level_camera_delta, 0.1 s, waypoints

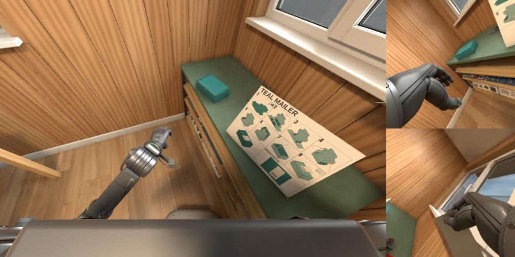R 601 269 288, -17 57 80, -12 -82 56, 0, tips 14 35 103, 18 43 106, 3 41 103, -10 38 101, -23 39 92. L -110 500 302, 6 93 37, -16 37 -91, 39, tips 13 -14 104, 18 -65 105, 3 -65 105, -10 -66 102, -23 -68 92. Base. Head 0 54. Camera 655, 0 81 59, 100 0 0

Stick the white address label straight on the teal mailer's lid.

R499492500500500500500t501525487i497477488m501496498r501495497l500500500 L500500499500502500501t500500500i500500500m500500500r500500500l500500500 B500500500 E500500
